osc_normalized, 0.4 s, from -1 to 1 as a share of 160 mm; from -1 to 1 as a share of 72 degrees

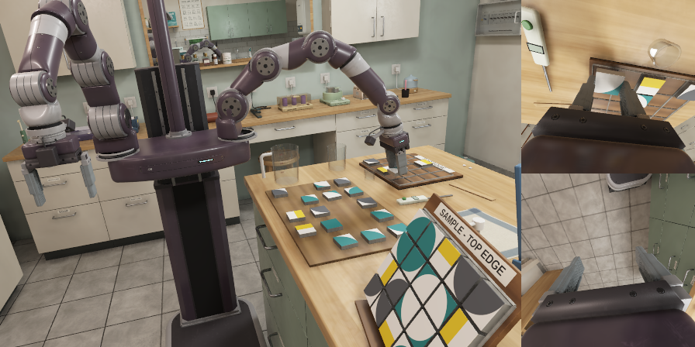R 424 -242 232, 0 0 -100, 0 100 0, 94. L 205 685 61, 1 19 -98, -100 1 0, 45. Base. Camera 1226 29 515, -92 18 -35, 22 97 -9

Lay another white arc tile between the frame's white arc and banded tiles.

[-0.003, 0.000, 0.001, 0.000, 0.000, 0.000, -1.00, -0.441, 0.539, -0.039, 0.001, -0.003, 0.018, 0.17, 0.000, 0.000, 0.000]
